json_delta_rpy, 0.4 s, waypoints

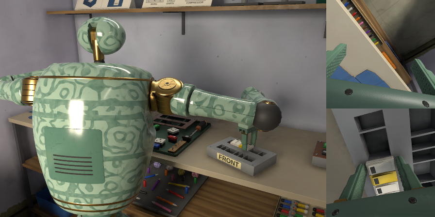R 346 -543 57, 0 0 -100, -76 65 0, 50. L 438 351 126, -1 0 -100, -37 93 0, 110. Base. Camera -815 -396 595, 93 18 -31, 18 -98 -2

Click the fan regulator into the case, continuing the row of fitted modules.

{"right": {"position": {"x": 6.5, "y": 14.8, "z": 24.1}, "rotation": {"roll": 0.3, "pitch": 0.0, "yaw": -0.5}}, "left": {"position": {"x": 0.1, "y": 0.2, "z": -0.2}, "rotation": {"roll": 0.0, "pitch": 0.0, "yaw": -0.7}}}
